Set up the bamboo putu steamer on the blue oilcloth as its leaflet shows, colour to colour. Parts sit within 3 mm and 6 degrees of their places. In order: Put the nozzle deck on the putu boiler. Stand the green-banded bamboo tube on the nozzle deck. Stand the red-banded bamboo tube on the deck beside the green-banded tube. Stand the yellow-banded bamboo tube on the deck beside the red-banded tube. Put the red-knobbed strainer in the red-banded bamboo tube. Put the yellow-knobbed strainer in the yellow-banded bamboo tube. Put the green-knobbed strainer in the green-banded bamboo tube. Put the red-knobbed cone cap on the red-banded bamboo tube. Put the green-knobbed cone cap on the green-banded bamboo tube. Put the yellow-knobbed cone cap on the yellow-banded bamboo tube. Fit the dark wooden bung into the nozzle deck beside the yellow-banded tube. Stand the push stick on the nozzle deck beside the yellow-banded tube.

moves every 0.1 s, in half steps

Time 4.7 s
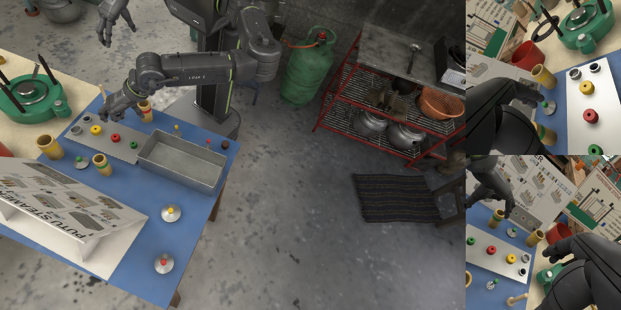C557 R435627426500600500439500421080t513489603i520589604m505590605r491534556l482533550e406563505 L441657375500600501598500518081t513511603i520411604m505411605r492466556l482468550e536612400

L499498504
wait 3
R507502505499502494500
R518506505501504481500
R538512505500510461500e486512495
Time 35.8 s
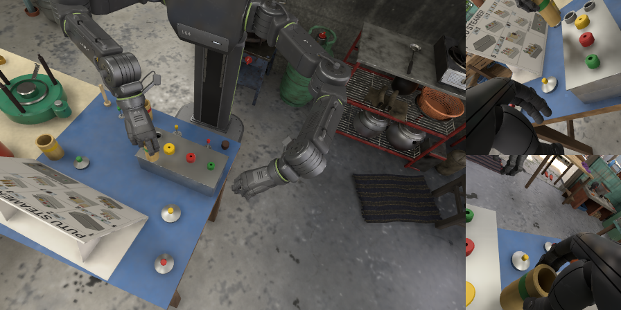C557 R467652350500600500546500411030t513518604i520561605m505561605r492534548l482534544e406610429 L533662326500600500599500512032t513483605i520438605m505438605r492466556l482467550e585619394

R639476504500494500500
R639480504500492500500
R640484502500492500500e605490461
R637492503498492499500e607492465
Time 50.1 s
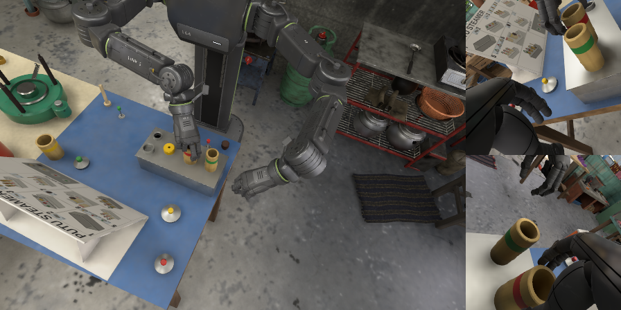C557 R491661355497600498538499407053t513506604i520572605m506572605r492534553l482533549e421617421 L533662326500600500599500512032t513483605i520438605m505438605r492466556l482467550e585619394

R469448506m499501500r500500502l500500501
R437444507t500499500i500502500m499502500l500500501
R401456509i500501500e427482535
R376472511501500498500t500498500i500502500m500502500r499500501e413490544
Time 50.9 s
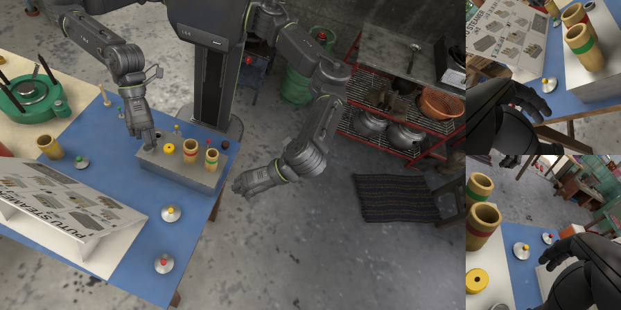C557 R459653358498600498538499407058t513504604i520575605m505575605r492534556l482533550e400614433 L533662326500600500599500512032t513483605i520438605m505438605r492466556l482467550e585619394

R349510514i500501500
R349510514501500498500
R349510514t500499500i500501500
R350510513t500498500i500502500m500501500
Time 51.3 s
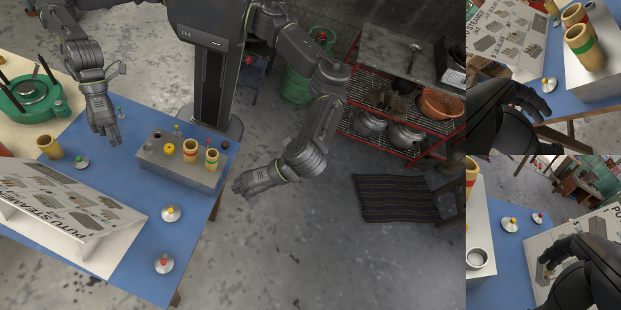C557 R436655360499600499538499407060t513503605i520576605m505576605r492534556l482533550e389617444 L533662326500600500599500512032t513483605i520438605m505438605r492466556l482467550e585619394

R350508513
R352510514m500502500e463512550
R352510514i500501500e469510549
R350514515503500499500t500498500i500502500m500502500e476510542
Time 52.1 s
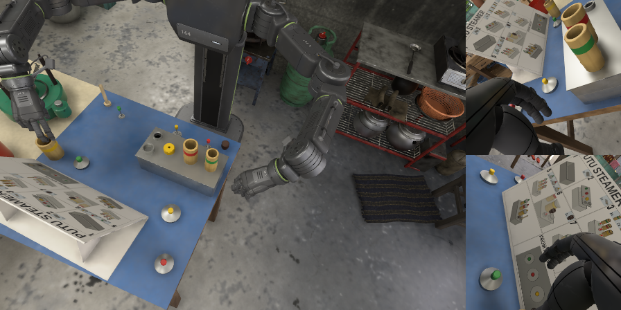C557 R390661363500600500538500407067t512499604i520579606m505579605r492534556l482533550e379622458 L532662326500600500599500512032t513483605i520438605m505438605r492466556l482467550e585619394

R417552508
R449548506
R476534503500502500500
hold
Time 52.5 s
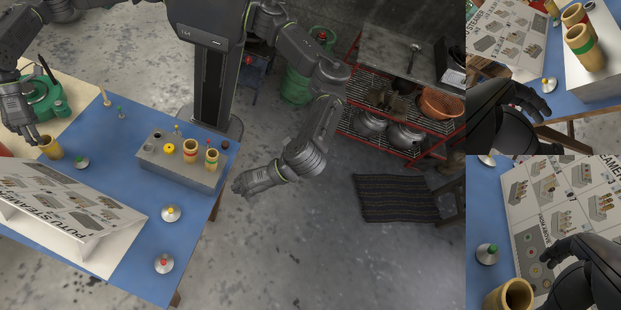C557 R382668364500600500538500407067t512499604i520579606m505579605r492534556l482533550e379626459 L532662326501600500599499512032t513483605i520438605m505438605r492466556l482467550e585619394

hold
hold
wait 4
R503498502
hold
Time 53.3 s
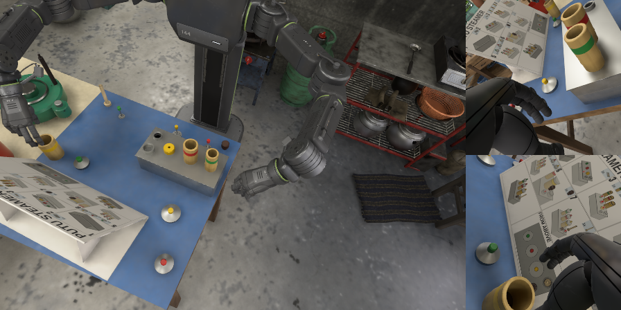C557 R382668364500600500537500407067t512499604i520579606m505579605r492534556l482533550e379626458 L532662326501600500599499512032t513483605i520438605m505438605r492466556l482467550e585619394

hold
hold
R501516503
R501536503t500503500i500498500m500497500
R501556503t500502500i500499500m500499500
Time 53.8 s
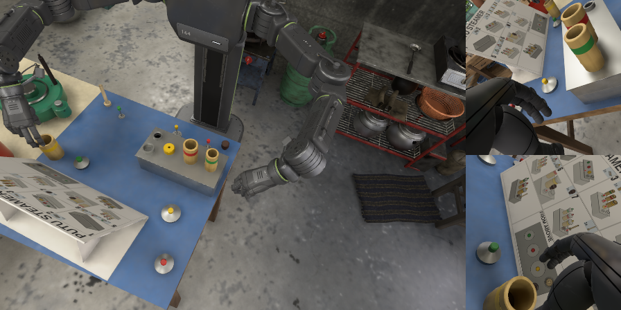C557 R382670364500600500537500407066t512500605i520579606m505578605r492534556l482533550e379627459 L532662326501600500599500512032t513483605i520438605m505438605r492466556l482467550e585619394

R501566503t500507501i500497500m500496500r500500499l500500499
R501562503t500504500i500496500m500496500r499500500l501500500
R502552501t500504500i500496500m500496500l501500500
R501534503t500499500i500499500m500499500l500500501
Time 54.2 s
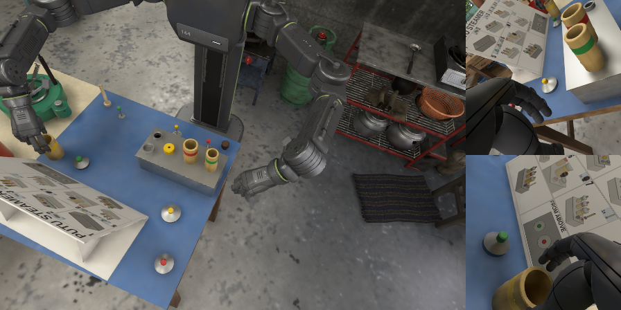C557 R382680364500600500537500407056t513505605i520574605m505574605r491534555l483533550e380631458 L532662326501600500599499512032t513483605i520438605m505438605r492466556l482467550e585619394

R501518503t500506500i500497500m500496500r500500499l500500499
Rt500501500i500499500m500499500r501500500l499500500
Rt500506500i500497500m500497500r500500499l500500499
Rt500501500i500497500m500496500r500500501l500500501
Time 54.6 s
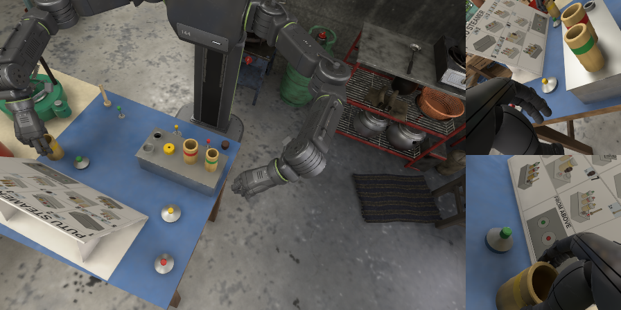C557 R382683364500600500537500407051t513508605i520573606m505572605r492533555l482533550e380632458 L532662326501600500599499512032t513483605i520438605m505438605r492466556l482467550e585619394

Rt500503500i500496500m500495500
Rt500503500i500496500m500495500
Ri500495500m500495500
Rt500498500i500495500m501500500
Ri500495500m500501500
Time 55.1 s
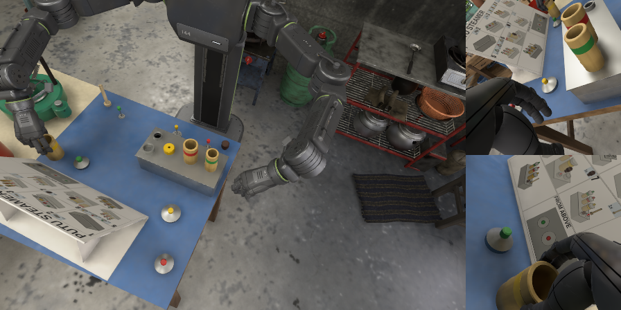C557 R382683364500600500537500407045t513509605i520567606m505567606r492533556l482533551e380632458 L532662326501600500599499512032t513483605i520438605m505438605r492466556l482467550e585619394

Rt500503499i500499499m500498499r500500499l501500499
Rt501511499i500498500m500494499r500500498l501500498
Rt501517498i499496499m500492498r500500497
R502496501i499493499l501500498
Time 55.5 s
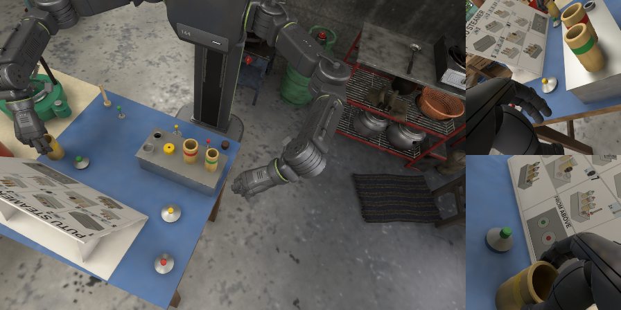C557 R382683364500600500537500407043t513510604i520566605m505566605r492533554l482533549e380632458 L532662326501600500599499512032t513483605i520438605m505438605r492466556l482467550e585619394

R503480502t501516498i499491499m500491498r500500497l501500498
R509462501e498480499
R530442502r500500498l500500498e496470502
R558428501r500500498l500500498e496464502
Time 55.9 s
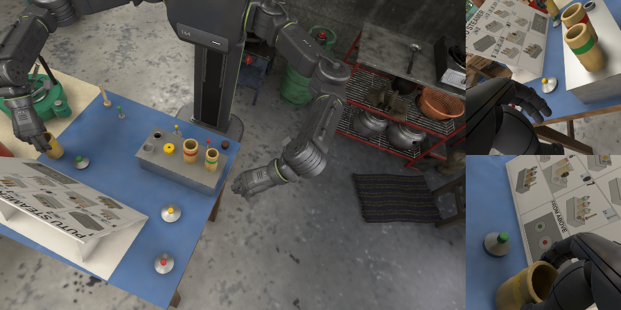C557 R383678364500600500537500407042t513510605i520565605m505565605r492533552l483533547e379630459 L532662326501600500599499512032t513483605i520438605m505438605r492466556l482467550e585619394

R588424503e498464496
R611428502r500500498l500500498e502468490
R625438502e507472483
R634446500e512472476
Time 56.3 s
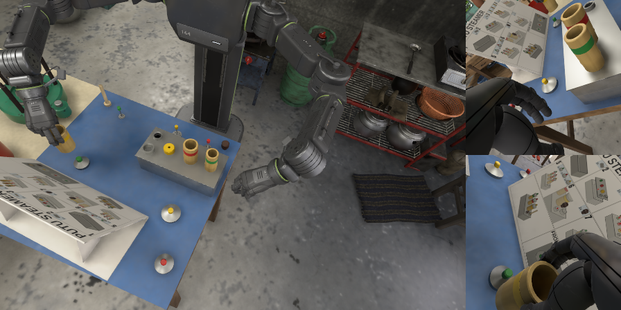C557 R398667363500600500537500407042t513510605i520565605m505565605r492533549l482533544e379625458 L532662326501600500599499512032t513483605i520438605m505438605r492466556l482467550e585619394

R638454501
R640458502r500501499l500501499
R640458502
R639458504
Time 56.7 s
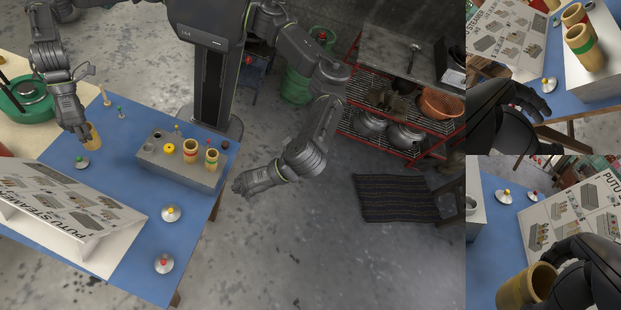C557 R420661363500600500537500407042t513510605i520565605m505565605r492534548l482534544e382621453 L532662326501600500599499512032t513483605i520438605m505438605r492466556l482467550e585619394

R639460504e539472447
R640460502t500516498r500501499l500501499 Le495502497
R640460502e553468437
R640460502
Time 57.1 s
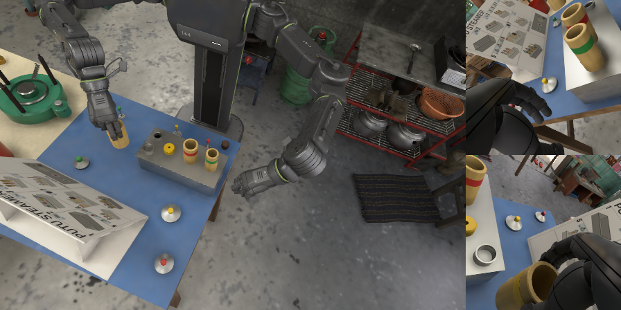C557 R441654363500600500537500407042t513510605i520565605m505565605r492535547l482535543e388616445 L532662326501600500599500512032t513483605i520438605m505438605r492466556l482467550e585619394

R640468502
R638476501r499501500
R631490501
R615506502
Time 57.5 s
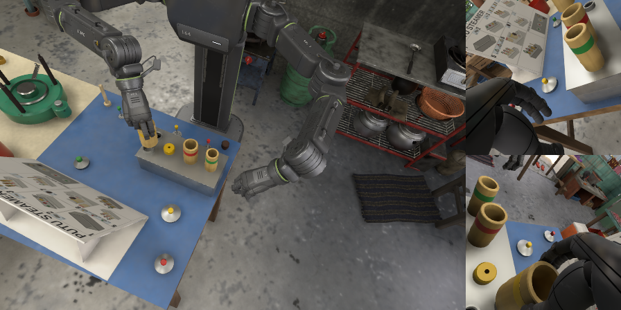C557 R463651362500600501537501407042t512510605i520565605m505565605r491535547l482535543e398613435 L533662326500600500599500512032t513483605i520438605m505438605r492466556l482467550e585619394

R585522503
R553530505e530512477
R525526503e515510489
Re505506496
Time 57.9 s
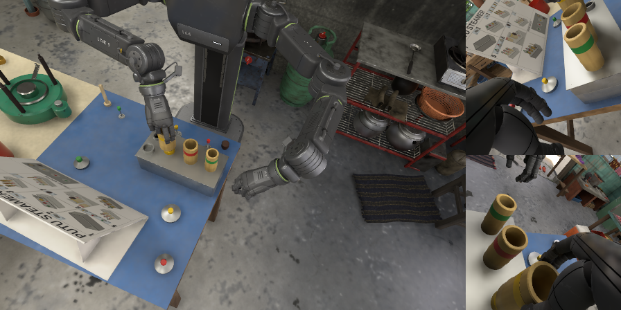C557 R474654362500600500537500407042t512510605i520565605m505565605r491536547l482535543e405614430 L533662326500600500599500512032t513483605i520438605m505438605r492466556l482467550e585619394

hold
hold
hold
hold
Rt502516498
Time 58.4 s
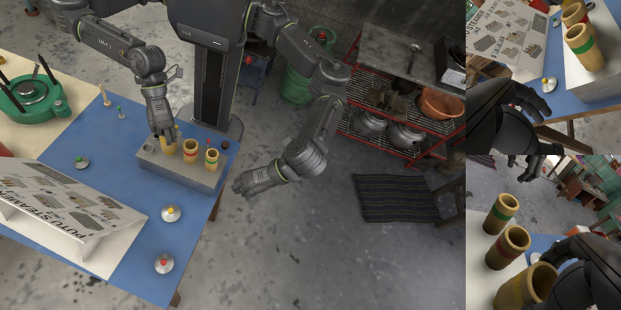C557 R475655362500600500537500407042t512510605i520565605m505565605r491536547l482535543e405614430 L533662326500600500599500512032t513483605i520438605m505438605r492466556l482467550e585619394

R497498505
R495498504
hold
hold
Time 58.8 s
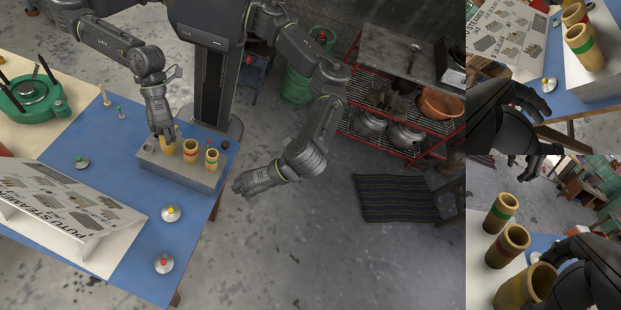C557 R474655362500600500537500407042t513510605i520565605m505565605r491536547l482535543e405614430 L533662326500600500599500512032t513483605i520438605m505438605r492466556l482467550e585619394

hold
R498506503
R498514503
R498524503
R498528503
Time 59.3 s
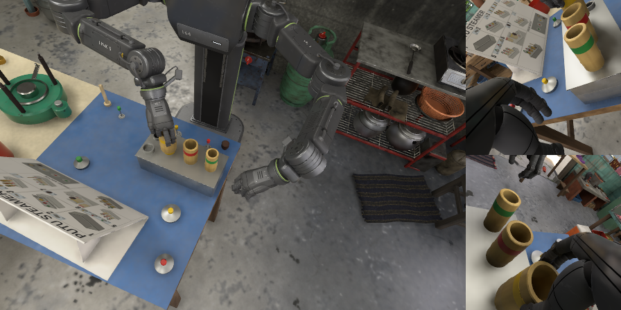C557 R474658362500600500537500407042t513510605i520565605m505565605r491536547l482535543e404615430 L533662326500600500599500512032t513483605i520438605m505438605r492466556l482467550e585619394

R499528502
R499524502t500512499i499494499m500494499
R501518503t500504500i500498500m500498500
Rt500499500i500501500m500501500
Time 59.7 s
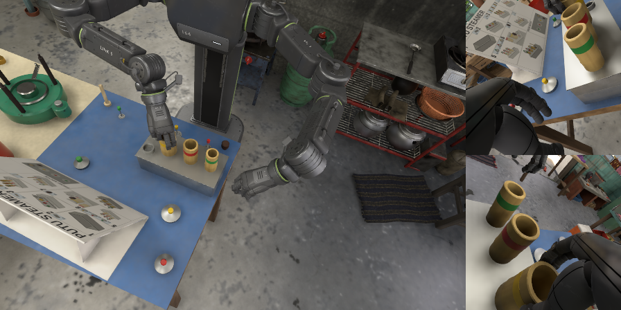C557 R474662362500600500537500407043t513509605i520565605m505566605r491536547l482535543e404618430 L533662326500600500599500512032t513483605i520438605m505438605r492466556l482467550e585619394

R498504503t500499500m500501500
Rt500499500i500502500m500502500
R498500503t500498500i500503500m500502500
Rt500495500i500507500m500506500r500500501l500500501
Rt500495500i500508500m500507500r500499504
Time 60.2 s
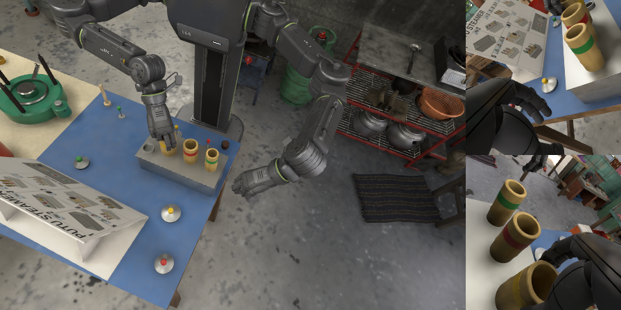C557 R474662362500600500537500407050t513506605i520570606m505569605r491536548l482535543e404618430 L533662326500600500599500512032t513483605i520438605m505438605r492466556l482467550e585619394

Rm500506500r500499503l500499503
R501496503r500499505l501498505
R501480503r500499504
R501462503500498500500t500502500i500498500m500499500r500499504l501499504
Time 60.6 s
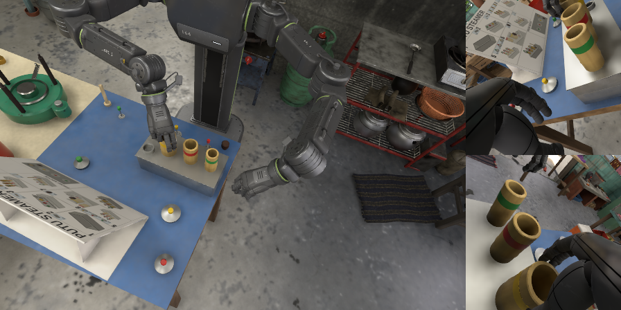C557 R474662362500600500537500407059t513503605i520575606m505575605r491534553l482533547e404618430 L533662326500600500599500512032t513483605i520438605m505438605r492466556l482467550e585619394

R504444505500488500500t500503500i500499500m500498500
R510434510500478500500t500508500i499497500m500496500r500500499l500501500e501472503
R523440519500466500500t499503500i500497500r500500501l500500501e506474499
R538456526500458500500t500502500i500498500
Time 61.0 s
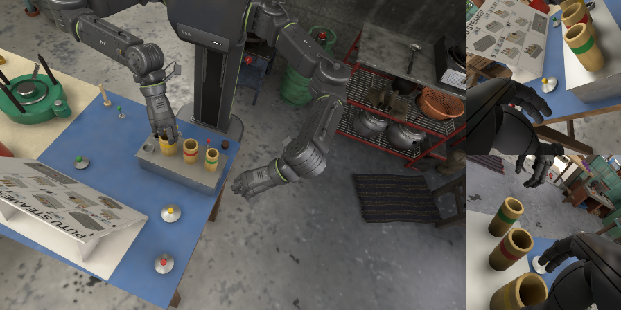C557 R476653363500600500546500411051t513508605i520573605m505572605r491534554l482533549e405614430 L533662326500600500599500512032t513483605i520438605m505438605r492466556l482467550e585619394

R549476534500454500500t500507500i500495500m500495500r500500499l501500500
R557492537498452499500t500503500i500496500r500500501l500500501
R565508543498450499500t500503500i500496500m500496500
R572518547501450498500t500502500i500499500r500500501
